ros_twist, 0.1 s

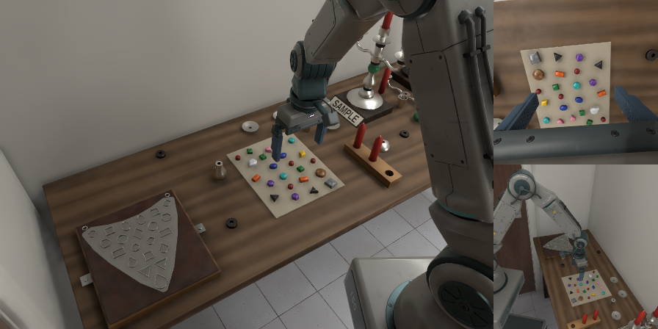R 229 -417 146, 1 0 -100, 88 48 1, 110. Base. Camera 381 229 746, -4 -70 -71, -100 3 2

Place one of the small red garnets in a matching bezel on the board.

twist: {linear: {x: 0.000, y: -0.001, z: -0.031}, angular: {x: 0.00, y: 0.00, z: 0.00}}
gripper: {position: 0.110}
cmd_vel: {linear: {x: 0.000, y: 0.000}, angular: {z: 0.00}}
